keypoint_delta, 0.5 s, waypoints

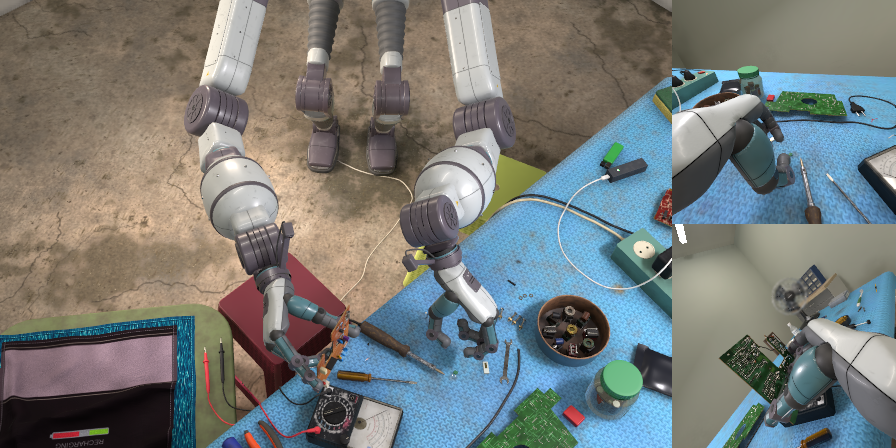R -5 1257 588, 83 19 -52, -50 -15 -85, 72, tips 20 -7 154, 22 120 155, 7 51 138. L 224 1349 641, -19 87 -45, -92 1 40, 12, tips 24 -35 134, 26 -81 136, 9 -54 93. Camera 1397, 0 83 56, 100 0 0

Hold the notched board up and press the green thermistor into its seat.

R500500500492497487507502513t502532503i501466501m500501501 L504517490498499505487499504t500499500i500502499m500500499
